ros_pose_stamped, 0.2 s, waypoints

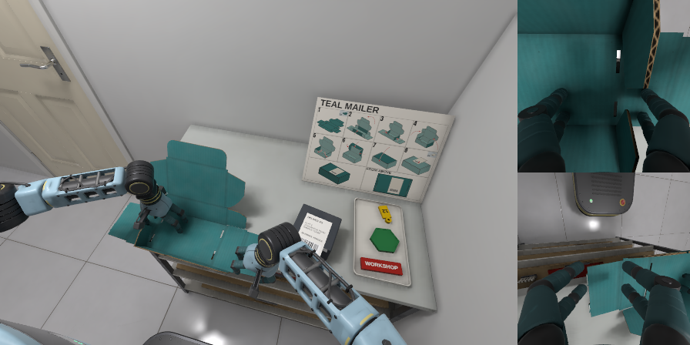R 372 -227 844, 1 30 -95, 2 95 30, 50, tips 18 -34 131, 19 33 131, -19 34 131, -19 -33 131. L 460 81 816, 0 0 -100, 3 100 0, 99, tips 19 58 131, 19 -57 132, -19 -58 131, -19 58 131. Base. Camera 148 -316 1548, 61 17 -78, 25 -97 -1
right_pose: {position: {x: 0.3718, y: -0.2274, z: 0.8437}, orientation: {x: 0.010, y: 0.988, z: 0.154, w: 0.004}}
right_gripper: {position: 0.0505}
right_thumb: {thumb_x: 0.0184, thumb_y: -0.0342, thumb_z: 0.1309}
right_index: {index_x: 0.0186, index_y: 0.0325, index_z: 0.1309}
right_middle: {middle_x: -0.0186, middle_y: 0.0337, middle_z: 0.1310}
right_ring: {ring_x: -0.0186, ring_y: -0.0329, ring_z: 0.1308}
left_pose: {position: {x: 0.4597, y: 0.0811, z: 0.8156}, orientation: {x: -0.013, y: -1.000, z: 0.001, w: 0.002}}
left_gripper: {position: 0.0991}
left_thumb: {thumb_x: 0.0185, thumb_y: 0.0581, thumb_z: 0.1312}
left_index: {index_x: 0.0186, index_y: -0.0572, index_z: 0.1316}
left_middle: {middle_x: -0.0186, middle_y: -0.0581, middle_z: 0.1309}
left_ring: {ring_x: -0.0186, ring_y: 0.0580, ring_z: 0.1312}
base: {forward: 0.0000, left: 0.0000, turn_left: 0.000}

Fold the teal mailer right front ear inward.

right_pose: {position: {x: 0.3438, y: -0.2249, z: 0.8393}, orientation: {x: 0.011, y: 0.985, z: 0.170, w: 0.001}}
right_gripper: {position: 0.0498}
right_thumb: {thumb_x: 0.0184, thumb_y: -0.0334, thumb_z: 0.1316}
right_index: {index_x: 0.0186, index_y: 0.0327, index_z: 0.1308}
right_middle: {middle_x: -0.0186, middle_y: 0.0331, middle_z: 0.1318}
right_ring: {ring_x: -0.0186, ring_y: -0.0341, ring_z: 0.1310}
left_pose: {position: {x: 0.4595, y: 0.0820, z: 0.8061}, orientation: {x: -0.012, y: -1.000, z: -0.002, w: 0.002}}
left_gripper: {position: 0.1015}
left_thumb: {thumb_x: 0.0179, thumb_y: 0.0582, thumb_z: 0.1314}
left_index: {index_x: 0.0186, index_y: -0.0601, index_z: 0.1306}
left_middle: {middle_x: -0.0186, middle_y: -0.0585, middle_z: 0.1315}
left_ring: {ring_x: -0.0186, ring_y: 0.0579, ring_z: 0.1315}
base: {forward: 0.0001, left: 0.0000, turn_left: 0.000}
